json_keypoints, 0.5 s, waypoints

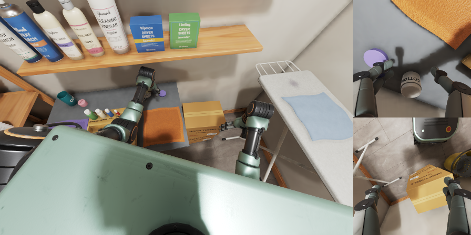R 432 -238 92, 0 0 -100, 0 100 0, 126, tips 0 -75 146, 12 74 147, -12 74 147. L 568 328 51, 10 15 -98, -81 58 0, 77, tips 0 48 146, 12 -47 146, -12 -47 146. Base. Camera 115 17 728, 44 12 -89, 26 -97 0
{"right": {"points": [432.2, -237.4, 211.9, 432.0, -310.6, 92.0, 432.0, -164.5, 91.8], "thumb": [0.0, -74.9, 145.6], "index": [11.5, 73.7, 146.7], "middle": [-11.5, 73.7, 146.7]}, "left": {"points": [556.1, 310.8, 169.3, 528.7, 356.7, 51.4, 607.9, 299.8, 51.1], "thumb": [0.0, 47.7, 145.9], "index": [11.5, -47.0, 146.3], "middle": [-11.5, -46.8, 146.4]}, "base": [0.0, 0.0, 0.000]}

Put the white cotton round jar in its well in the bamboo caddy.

{"right": {"points": [432.8, -237.3, 211.6, 432.6, -310.6, 91.7, 432.6, -164.5, 91.4], "index": [11.5, 73.6, 146.8], "middle": [-11.5, 73.6, 146.8]}, "left": {"points": [586.4, 356.5, 159.7, 562.6, 399.0, 41.4, 634.9, 347.2, 41.6], "thumb": [0.0, 41.9, 145.2], "index": [11.5, -41.7, 146.3], "middle": [-11.5, -41.6, 146.3]}, "base": [0.0, 0.2, 0.000]}
